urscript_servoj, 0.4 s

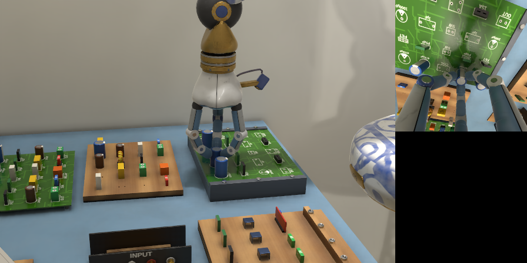R joints 4 26 1 116 -1 38 -82, 469 -22 62, 0 0 -100, 18 98 0, 18, tips 0 -17 145, 15 9 145, -15 8 146. Torso joints 480. Base. Camera 604 848 455, -11 -92 -38, -99 11 1
servoj([0.0634, 0.4612, 0.0147, 2.0160, -0.0157, 0.6662, -1.4249])
rq_move(223)
set_thumb([0.000, -0.017, 0.145])
set_index([0.015, 0.009, 0.145])
set_middle([-0.015, 0.008, 0.146])
set_torso([0.480])
set_base([0.000, 0.000, 0.0000])

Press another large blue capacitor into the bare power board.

servoj([0.0654, 0.4235, 0.0170, 2.0014, -0.0153, 0.7197, -1.4210])
rq_move(224)
set_index([0.014, 0.008, 0.146])
set_middle([-0.015, 0.008, 0.145])
